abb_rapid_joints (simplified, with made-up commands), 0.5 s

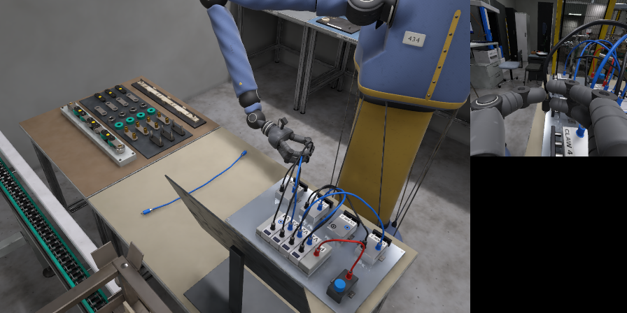R joints 49 90 -116 124 24 36 132, 402 -318 165, 42 90 -14, 91 -43 1, 2, tips 0 -15 160, 15 6 161, -15 12 161. Torso joints 871. Base. Camera 1529 -247 1087, -73 -23 -65, -31 95 2
MoveAbsJ [48.7,90.4,-116.1,123.6,24.3,36.0,131.7], v10, fine, tool0;
g_MoveTo 1.9;
Set_thumb [0.0,-15.4,159.9];
Set_index [15.2,5.7,161.4];
Set_middle [-15.2,12.2,161.1];
Set_torso [870.7];
Set_base [0.0,0.0,0.0];

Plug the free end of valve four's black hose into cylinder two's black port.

MoveAbsJ [45.6,79.1,-128.5,131.5,55.2,13.5,124.6], v150, fine, tool0;
g_MoveTo 0.0;
Set_thumb [0.0,-9.4,156.7];
Set_index [15.2,0.6,158.3];
Set_middle [-15.2,7.5,158.9];
Set_torso [869.7];
